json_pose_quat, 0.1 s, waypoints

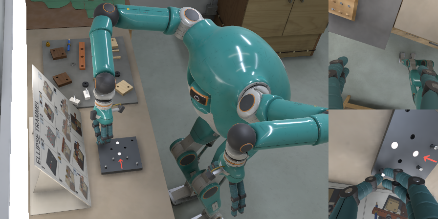R 548 9 40, 15 20 -97, -16 97 17, 0, tips 0 -9 145, 12 9 147, -12 4 145. L 353 463 238, 0 0 -100, 0 -100 0, 126, tips 0 75 145, 12 -74 147, -12 -74 147. Base. Camera 929 986 1339, -37 -57 -73, -89 46 9
{"right": {"position": [0.548, 0.009, 0.040], "rotation": [0.083, -0.071, 0.990, 0.094], "gripper": 0.000, "thumb": [0.000, -0.009, 0.145], "index": [0.012, 0.009, 0.147], "middle": [-0.012, 0.004, 0.145]}, "left": {"position": [0.353, 0.463, 0.238], "rotation": [0.000, -1.000, 0.000, 0.000], "gripper": 0.126, "thumb": [0.000, 0.075, 0.145], "index": [0.012, -0.074, 0.147], "middle": [-0.012, -0.074, 0.147]}, "base": [0.000, 0.000, 0.000]}

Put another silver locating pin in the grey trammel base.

{"right": {"position": [0.548, 0.009, 0.041], "rotation": [0.081, -0.070, 0.990, 0.094], "thumb": [0.000, -0.005, 0.144], "index": [0.012, 0.003, 0.145], "middle": [-0.012, 0.005, 0.145]}}
